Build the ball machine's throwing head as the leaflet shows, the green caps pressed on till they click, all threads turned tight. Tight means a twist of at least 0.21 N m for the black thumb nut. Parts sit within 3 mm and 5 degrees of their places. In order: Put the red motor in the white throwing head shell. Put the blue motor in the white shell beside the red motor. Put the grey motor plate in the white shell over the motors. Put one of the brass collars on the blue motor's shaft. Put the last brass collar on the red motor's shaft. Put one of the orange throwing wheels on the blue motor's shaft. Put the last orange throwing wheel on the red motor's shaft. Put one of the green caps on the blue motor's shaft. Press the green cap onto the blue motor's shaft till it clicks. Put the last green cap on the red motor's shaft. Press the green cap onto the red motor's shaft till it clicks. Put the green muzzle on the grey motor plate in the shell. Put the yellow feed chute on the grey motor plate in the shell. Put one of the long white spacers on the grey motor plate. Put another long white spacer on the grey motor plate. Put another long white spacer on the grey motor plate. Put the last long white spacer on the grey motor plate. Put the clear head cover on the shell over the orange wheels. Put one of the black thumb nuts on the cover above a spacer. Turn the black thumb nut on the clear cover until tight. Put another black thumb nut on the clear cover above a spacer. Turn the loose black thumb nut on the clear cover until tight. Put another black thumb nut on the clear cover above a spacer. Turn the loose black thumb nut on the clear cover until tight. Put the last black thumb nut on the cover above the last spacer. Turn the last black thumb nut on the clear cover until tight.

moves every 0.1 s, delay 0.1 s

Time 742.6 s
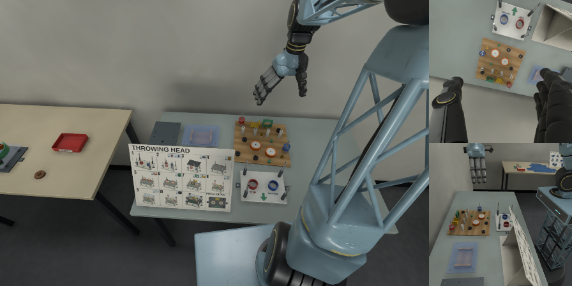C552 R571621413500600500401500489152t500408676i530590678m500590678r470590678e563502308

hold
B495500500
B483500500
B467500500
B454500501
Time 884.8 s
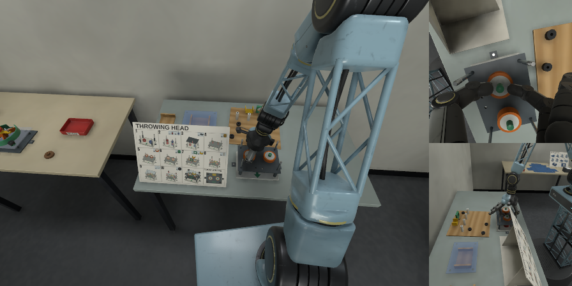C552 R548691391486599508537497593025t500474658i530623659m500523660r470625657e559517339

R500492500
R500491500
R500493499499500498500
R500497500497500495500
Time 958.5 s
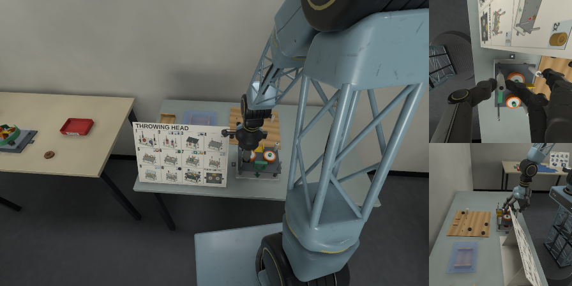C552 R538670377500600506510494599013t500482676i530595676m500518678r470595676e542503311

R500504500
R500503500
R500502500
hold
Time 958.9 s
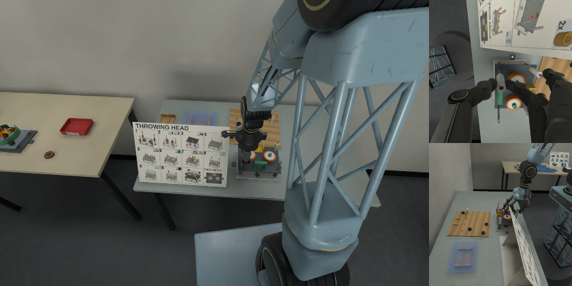C552 R538672376500600506510494599013t500482676i530595676m500518678r470595676e542504313

hold
hold
hold
R500504500
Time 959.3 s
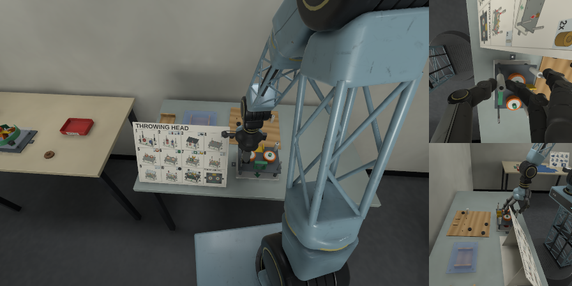C552 R538672377500600506510494599013t500482676i530595676m500518678r470595676e542504313

R500510500
R500517500
R500522500
R501525500
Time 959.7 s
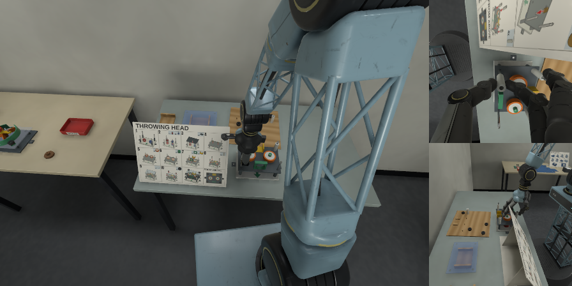C552 R538677377500600506510494599013t500482676i530595676m500518678r470595676e541506317

R501525499
R500520499
R500514499
R500509500
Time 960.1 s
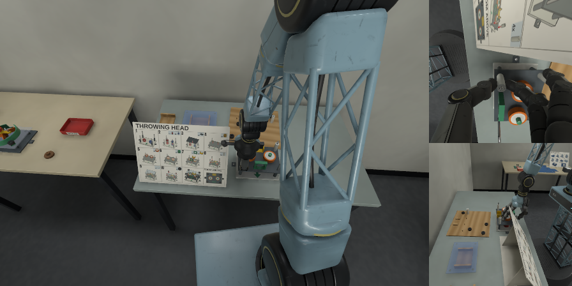C552 R538687376500600506510494599013t500482676i530595676m500518678r470595676e540511327

R500505500
R500502500
hold
hold
Rt500503499m500493498
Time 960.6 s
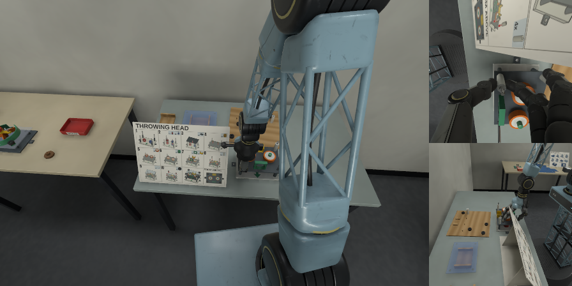C552 R538689377500600506510494599013t500482676i530595676m500518678r470595676e540512330

Rt500501500m500499500
Rt500499500m500501500
hold
Rt500499500m500501500
Rt500499500
Rt500494500i500502499m500505500r500502499
Rt500492499i500515492m500507499r500515492
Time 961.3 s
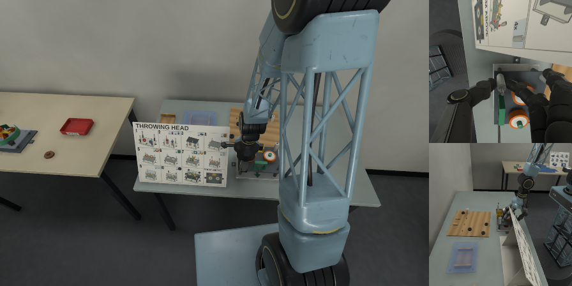C552 R538689377500600506510494599017t500480676i530595676m500520679r470595676e540512330

Rt500493500i500517491m500505500r500520488
Rt500496500i500517490m500502500r500520487
Ri500515489r500516489
Ri500513490r500511491
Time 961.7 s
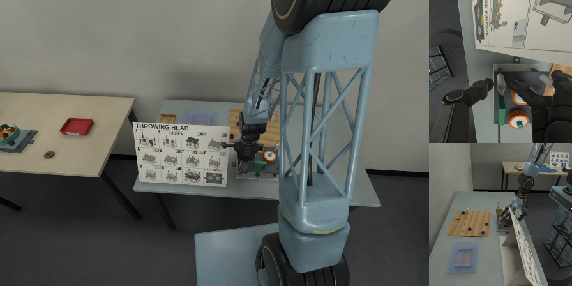C552 R538689377500600506510494599029t500473676i530610668m500526678r470612667e540512330

Ri500510492r500507494
Ri500506495r500503497
Rr500505496
Rr500505496
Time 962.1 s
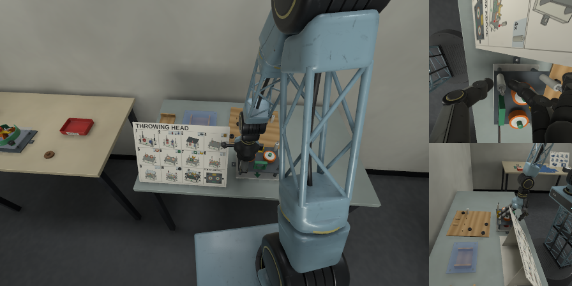C552 R538689377500600506510494599029t500473676i530623658m500525678r470619662e540512330

Rr500505496
R500499500
R500494500
R500487500
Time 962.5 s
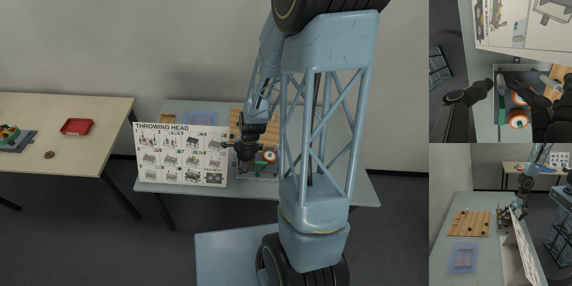C552 R538689377500600506510494599029t500473676i530624657m500525678r470624657e540512330

R502477501
R503467504
R510467517499502500500
R521475535499504500500
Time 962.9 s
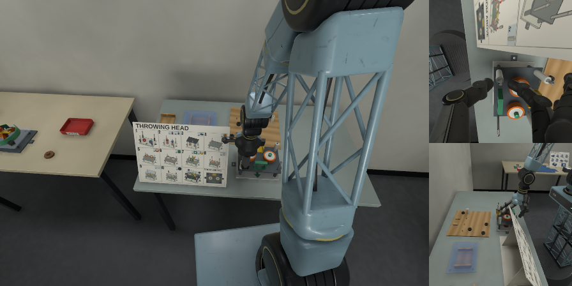C552 R539680377500600506510494599029t500473676i530624657m500525678r470625657e541507321

R530487550499506500500
R533498555498507500500
R533505555499507500500
R533510555499506500500
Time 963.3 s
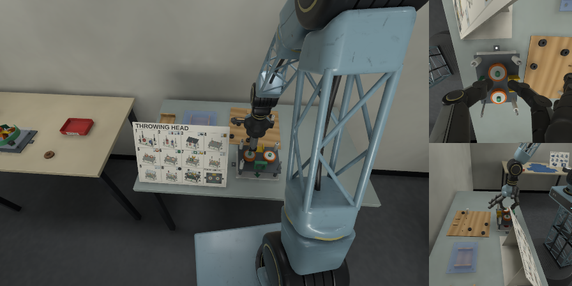C552 R551673398500600504519496598029t500473676i530624657m500525678r470625657e546511330

R534512554500506500500
R533513554500506500500
R533514554500506500500
R533515554500506499500e508531540
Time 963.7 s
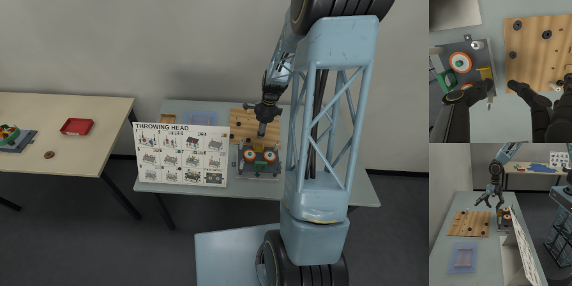C552 R566678421500600502528498596029t500473676i530624657m500525678r470625657e552523347

R533515554500506499500e509533538
R532514554500506500500e512536536
R533515554501506500500
R533515554501506500500
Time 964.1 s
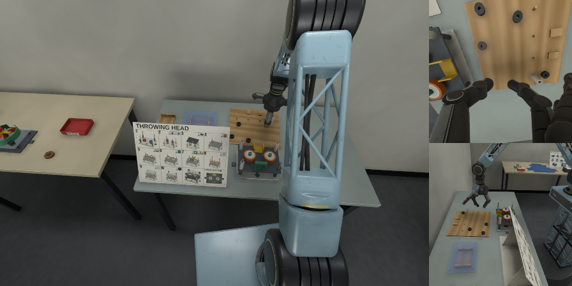C552 R580684443500600500536500593029t500473676i530624657m500525678r470625657e557539363

R529514549500506500500
R524514541500505500500
R518515529501504500500
R510515518
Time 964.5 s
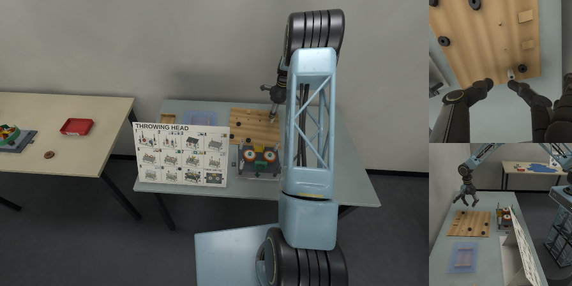C552 R591690461500600499543501590029t500473676i530624657m500525678r470625657e561552373

R505512509
R502508503
R500505500
hold
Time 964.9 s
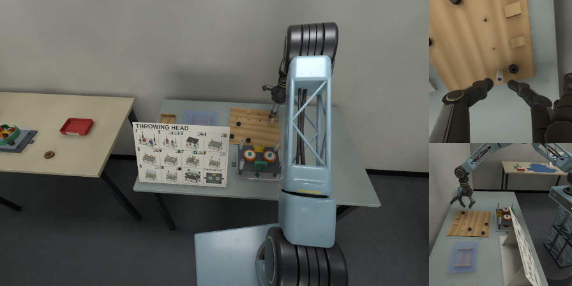C552 R594695466500600499544501590029t500473676i530624657m500525678r470625657e564559377

hold
R500499500
hold
hold
R500502499
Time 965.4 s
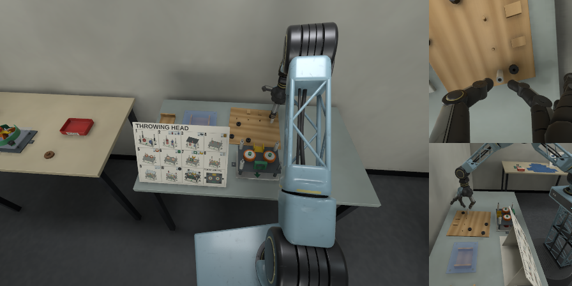C552 R594695466500600500544500590029t500473676i530624657m500525678r470625657e564559377

R500505499
R500511499
R500517500
R500518500
